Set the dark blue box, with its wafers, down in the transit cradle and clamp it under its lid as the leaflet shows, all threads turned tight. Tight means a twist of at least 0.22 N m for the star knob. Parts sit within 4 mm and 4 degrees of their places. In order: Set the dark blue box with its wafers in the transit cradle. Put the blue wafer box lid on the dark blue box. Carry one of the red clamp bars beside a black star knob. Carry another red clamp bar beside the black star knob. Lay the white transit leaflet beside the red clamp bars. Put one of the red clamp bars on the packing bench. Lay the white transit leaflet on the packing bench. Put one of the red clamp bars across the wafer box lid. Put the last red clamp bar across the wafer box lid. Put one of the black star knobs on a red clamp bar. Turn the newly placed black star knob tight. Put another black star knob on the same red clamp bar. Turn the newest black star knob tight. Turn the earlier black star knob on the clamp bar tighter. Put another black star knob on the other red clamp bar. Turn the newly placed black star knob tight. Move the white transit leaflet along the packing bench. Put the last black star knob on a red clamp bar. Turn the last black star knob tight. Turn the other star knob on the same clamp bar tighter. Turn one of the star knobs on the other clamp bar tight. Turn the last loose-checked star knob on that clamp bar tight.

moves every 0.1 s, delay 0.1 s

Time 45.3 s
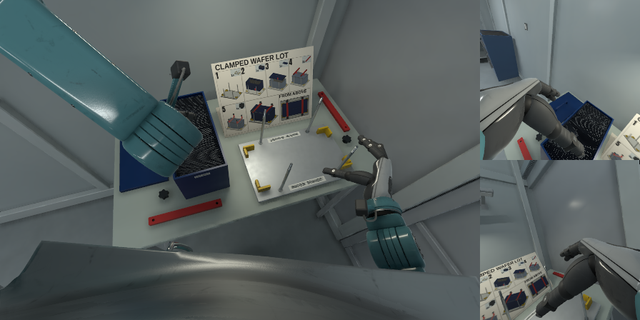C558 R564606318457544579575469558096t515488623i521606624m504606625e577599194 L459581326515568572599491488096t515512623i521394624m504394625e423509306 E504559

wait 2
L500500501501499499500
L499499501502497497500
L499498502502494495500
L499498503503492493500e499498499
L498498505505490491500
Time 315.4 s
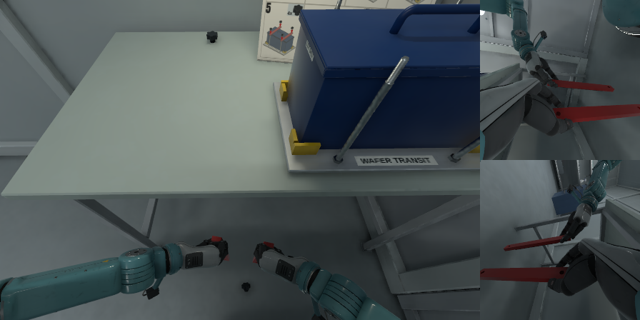C555 R519654281492580560404478516012t516529624i516566625m506545562e599597207 L483653285524577559403518515013t516473625i516436625m506455562e389586239 E500555

R494517496500496499500 L492512487501496501500
R493520496500495499500 L492513486501495501500
R492523496501494499500 L490516484501494501500
R492524496501494498500 L489517483501494501500
R492525495500494498500 L489518482501494501500
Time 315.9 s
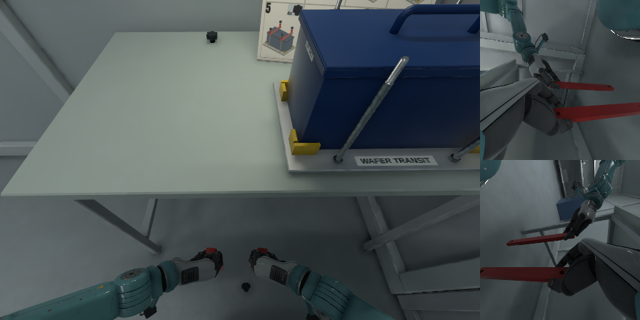C555 R515666279488580559402481506012t516529624i516566625m506545562e597599214 L478662277516577562401516506013t516473625i516436625m506455562e391591222 E500555

R492526495500494499500 L489517482501494501500
R492526495500494499500 L489517482501494501500
R491525495500494498500 L489517483501494501500t499482495
R491525495500493498500 L489518483501493502500
R492525495500493499500 L489519482501493502500
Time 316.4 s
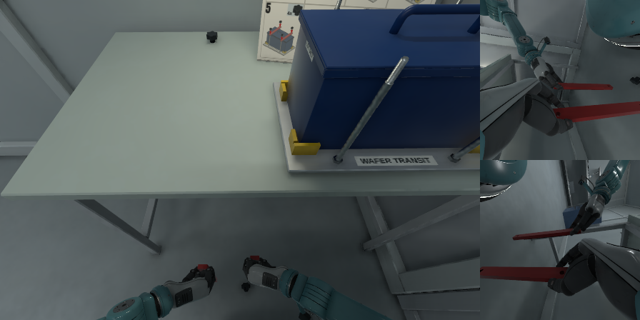C555 R510680277484580558401484495012t516529624i516566625m506545562e592602222 L472671268508576564401514495013t516473625i516436625m506455562e399594202 E500555

R494525495500495499500 L492520482501495501500
R494525494500497499500 L494520482501497501500
R494524493 L497521483
R496523494 L500521483
R496521495 L502520485
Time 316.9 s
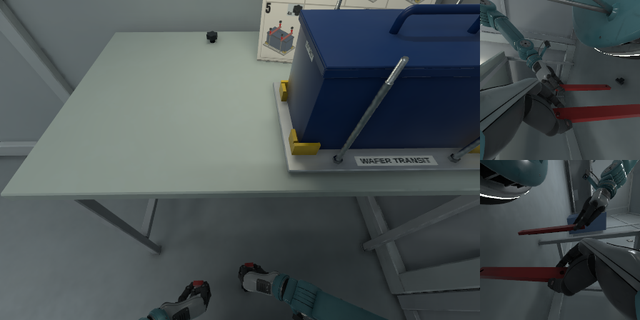C555 R507692274482580558402485490012t516529624i516566625m506545562e585605226 L469682259503575566401513491013t515473625i516436625m506455562e408595191 E500555

R497518495 L502518486
R497514496 L501515489
R498510497 L501511492t502482495
R499505498 L500505496
hold
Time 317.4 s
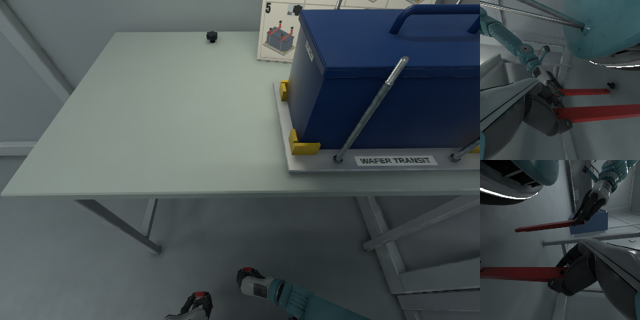C555 R506700272482580557402485490012t516529624i516566625m506545562e577607227 L470690253503575566401513491013t515473625i516436625m506455562e417598188 E500555

hold
R501500500
hold
hold
R500501500
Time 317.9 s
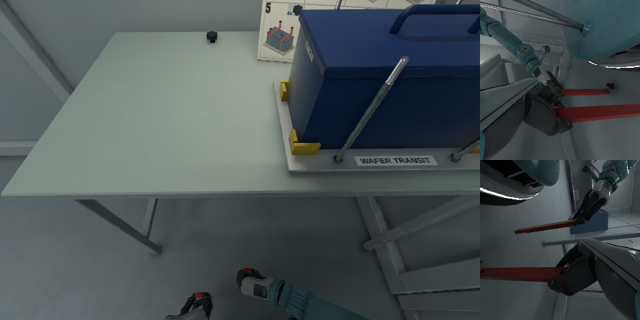C555 R506700272482580557402485490012t516529624i516566625m506545562e576607228 L470690253503575566401513491013t516473625i516436625m506455562e417598188 E500555

R500503499
R500504499500499499500
R500503499
R500503499
R499503499
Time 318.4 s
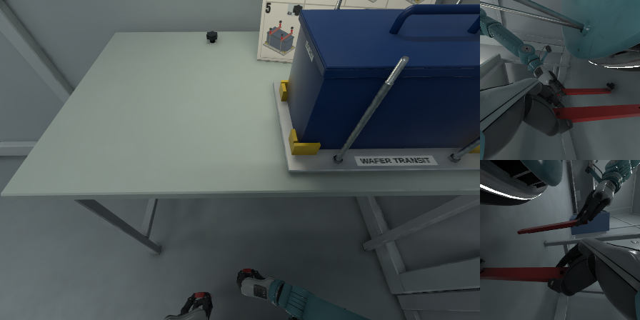C555 R506702272482580557402486489012t516529624i516566625m506545562e575607228 L470690253503575566401513491013t516473625i516436625m506455562e417598188 E500555

R500504500
R500504500
R500503499501499500500
R500501498
R501501497501500500500
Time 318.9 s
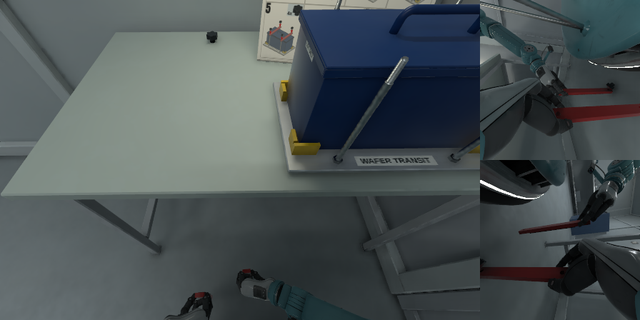C555 R506704271481579558402486488012t515529624i516566625m506545562e572608229 L470690253503575566401513491013t516473625i516436625m506455562e417598188 E500555

R501501496
R501501497502500500500
R501501498
hold
hold
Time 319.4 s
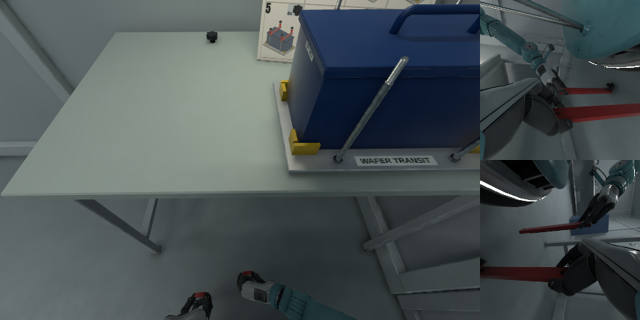C555 R506704270481578560402486488012t515529624i515566625m506545562e572608227 L470690253503575566401513491013t516473625i516436625m506455562e417598188 E500555

hold
R500501500t501509498i501492498
Rt501500500i500499500
Rt500499500i500501500
Rt500498500i500501500
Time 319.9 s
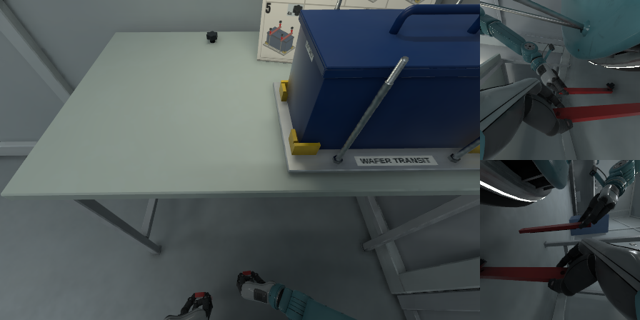C555 R506704270481578560402486488013t515528624i515568625m506545562e572608227 L470690253503575566401513491013t516473625i516436625m506455562e417598188 E500555

Rt500498500i500502500
Rt500497500i500502500
Rt500491500i500507500m500499504
Rt500493500i500506500m500499506
Rt501495500i500504500
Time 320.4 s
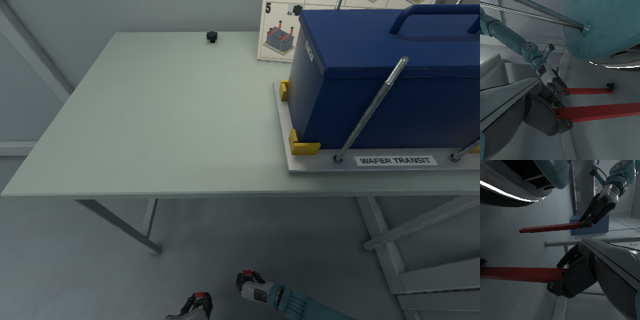C555 R506704270481578560402486488022t514522624i515573625m506544564e572608227 L470690253503575566401513491013t516473625i516436625m506455562e417598188 E500555

Rm500500506
Rm500500506
Rm500500505
Rm500500503
hold
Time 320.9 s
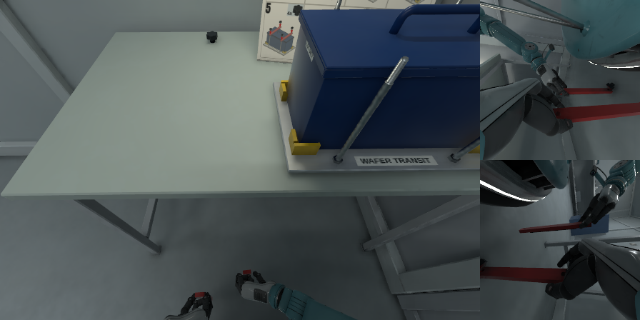C555 R506704270481578560402486488026t515519624i515575625m506543573e572608227 L470690253503575566401513491013t516473625i516436625m506455562e417598188 E500555

hold
hold
hold
R499500499
hold
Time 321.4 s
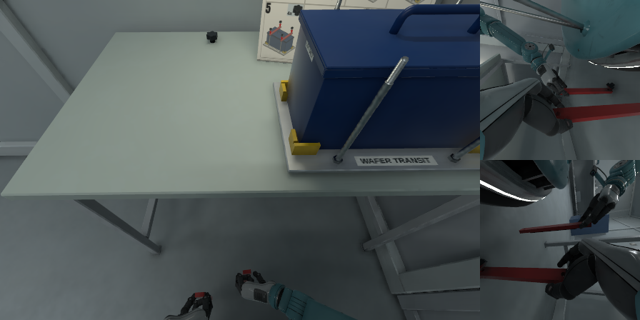C555 R506704270481578560402486488026t515519624i515575625m506543574e572608227 L470690253503575566401513491013t516473625i516436625m506455562e417598188 E500555

hold
hold
hold
hold
hold
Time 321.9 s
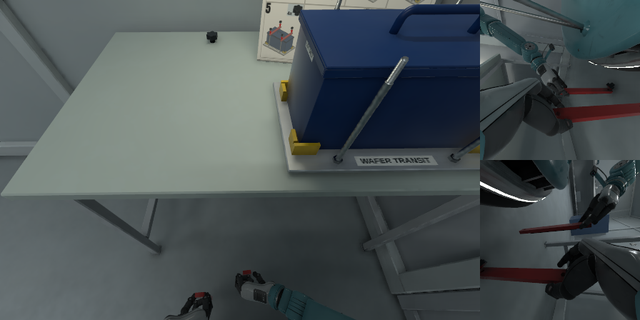C555 R506704270481578560402486488026t515519624i515575625m506543574e572608227 L470690253503575566401513491013t516473625i516436625m506455562e417598188 E500555

hold
R501496497
R502491493
R504486490
R504484487
R505481485
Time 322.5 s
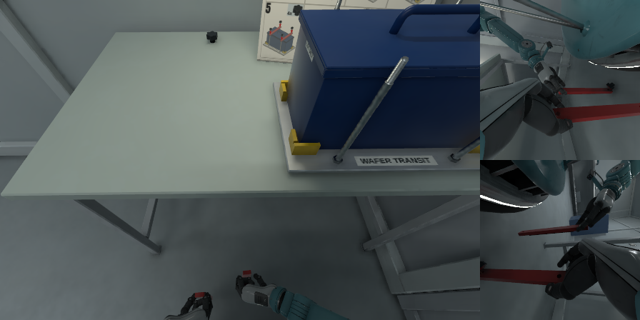C555 R507701267481578559402486488026t515519624i515575625m506543574e576607223 L470690253503575566401513491013t516473625i516436625m506455562e417598188 E500555

R506480484
R511483483
R515488482
R517490482
R518491483
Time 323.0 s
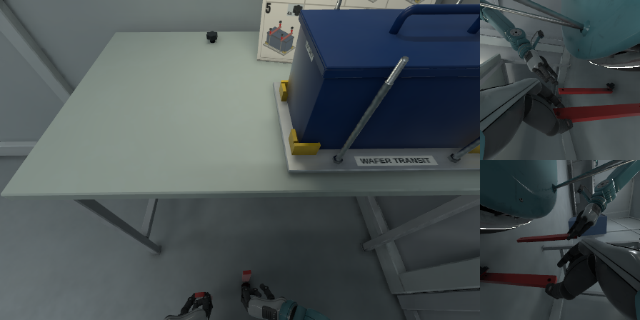C555 R512692259482578559402486488026t515519624i515575625m506543574e588603213 L470690253503575566401513491013t516473625i516436625m506455562e417598188 E500555

R517492484
R516493485
R513494487
R510495490
R505497495
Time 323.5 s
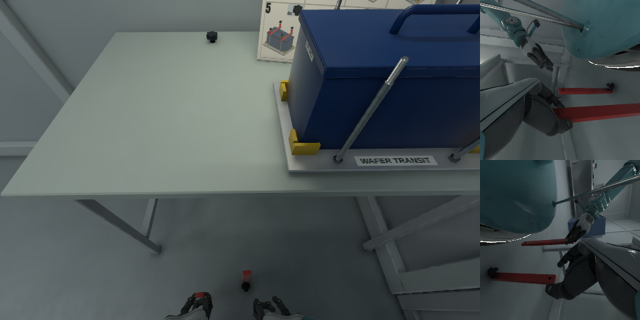C555 R521688250481578559402486488026t515519624i515575625m506543574e597598205 L470690253503575566401513491013t516473625i516436625m506455562e417598188 E500555

hold
hold
hold
B499493506
B498479515
B498464525
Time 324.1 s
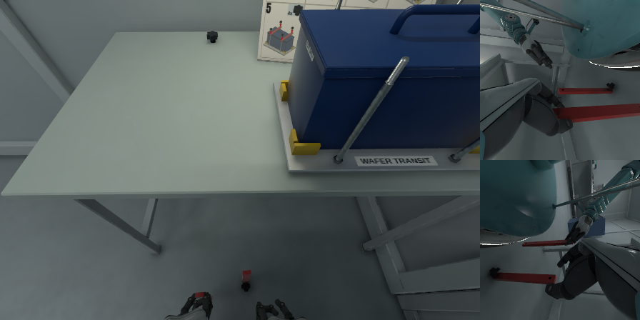C555 R522687249481578560402486488026t515519624i515575625m506543574e599598205 L470690253503575566401513491013t516473625i516436625m506455562e419598187 E500555

B498453532
B498446538
B498442541
B498442541
B498447537
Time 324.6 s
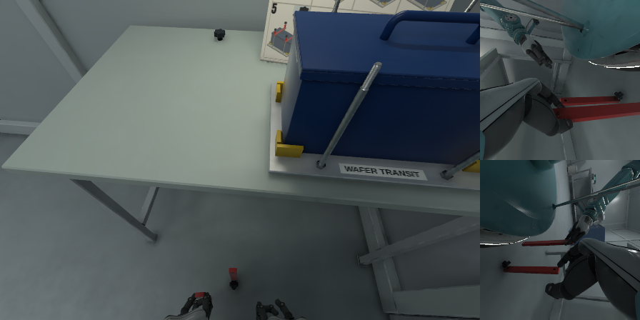C555 R522687249481578560402486488026t515519624i515575625m506543574e597598205 L470690253503575566401513491013t516473625i516436625m506455562e417598188 E500555

B499456531
R500500500 B499468523
B499483513
hold
Lt502481494i501515495
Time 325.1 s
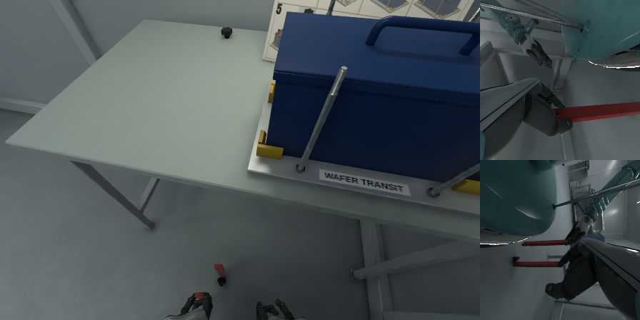C555 R522687249481578560402486488026t515519624i515575625m506543574e597598205 L470690253503575566401512490013t516473625i516436625m506455562e417598188 E500555

hold
hold
hold
L502501502500502500500t500482495
L505503504500504500500
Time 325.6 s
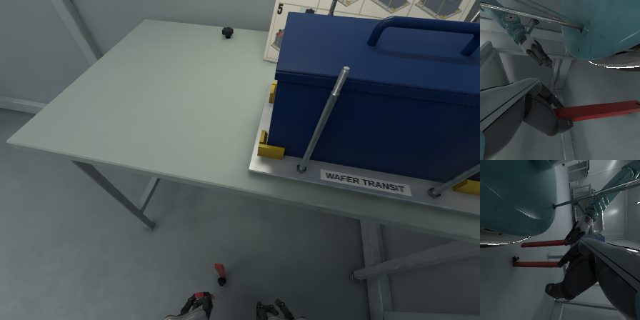C555 R522687249481578560402486488026t515519624i515575625m506543574e597598205 L470690253503575566401513490012t517472624i515435625m506455562e417598188 E500555

L507505507500505500500
L508506507499506499500
L509506508499507499500
L509507508499508500500
L509507509499508500500
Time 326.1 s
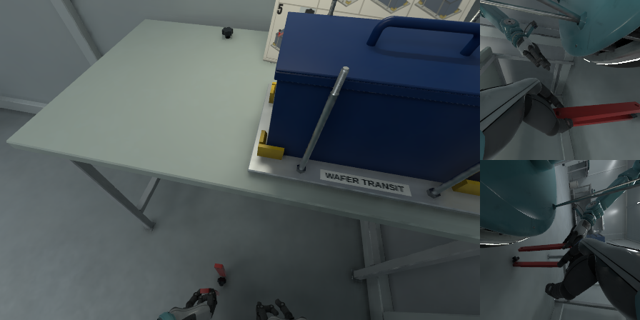C555 R522687249481578560402486488026t515519624i515575625m506543574e597598205 L474693257511576564401513501013t517473624i515435625m506455562e416601198 E500555

L508507509499507499500
L507509508499505499500t499482495i503516495
L506510507500503500500
L504510505
L503509504
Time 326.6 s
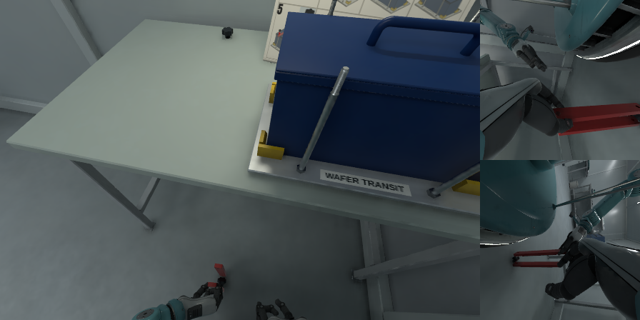C555 R522687249481578560402486488026t515519624i515575625m506543574e597598205 L478697261517576562401514510013t516473624i516435625m506455562e417604206 E500555

L502508504
L502505503499500500500
L501502501
hold
hold
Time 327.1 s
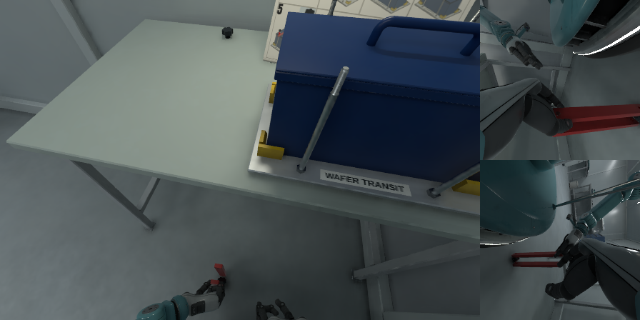C555 R522687249481578560402486488026t515519624i515575625m506543574e597598205 L479701263517577562402514511013t516473624i516435625m506455562e421606209 E500555

L500500500
hold
hold
L500501500
L500503500
